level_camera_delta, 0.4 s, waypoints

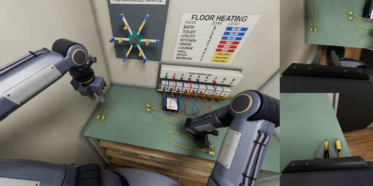R 434 693 258, 67 71 -20, -30 1 -95, 12. L -189 346 331, 3 99 15, 98 0 -18, 32. Base. Camera 709, 0 69 73, 100 0 0

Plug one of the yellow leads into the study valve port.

R490365516499472495488 L500500500 B500500500
